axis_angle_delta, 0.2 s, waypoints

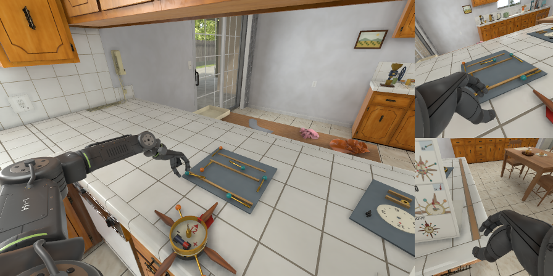R 311 -642 112, 11 60 -79, 78 -54 -31, 32, tips 13 17 104, 20 61 105, 5 62 106, -8 34 55, -18 32 50. L 511 468 113, -1 -46 -89, -100 -3 2, 35, tips 12 -16 104, 20 -63 106, 5 -63 105, -8 -34 55, -18 -32 50. Base. Head 37 29. Camera 125 54 574, 70 53 -48, 60 -80 0

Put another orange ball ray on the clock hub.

right position: 0.0 0.0 0.0; rotation: 1.00 -0.02 -0.01 0.1; gripper: 3.2; thumb: 0.0 0.0 0.0; index: 0.0 0.0 0.0; ring: 0.0 0.0 0.0; little: 0.0 0.0 0.0
left position: 3.5 1.6 0.2; rotation: 0.08 -0.01 1.00 18.6; gripper: 3.5; thumb: 0.0 -0.1 0.0; index: 0.0 0.1 0.0; ring: 0.0 0.0 0.0; little: 0.0 0.0 0.0
base: 0.0 0.0 0.0
head: -0.1 0.0
